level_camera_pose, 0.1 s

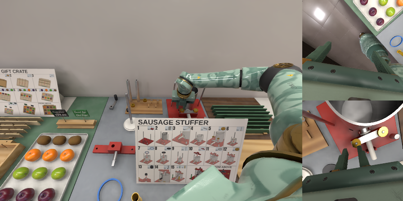R 173 515 487, 9 98 19, 98 -5 -18, 26. L -511 283 -79, 0 100 1, 87 0 49, 110. Base. Camera 625, 0 69 72, 100 0 0
R543629372509598519598495482026 L372571230500600501587500549110 B500500500

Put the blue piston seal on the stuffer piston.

R531622370508598518599495485026
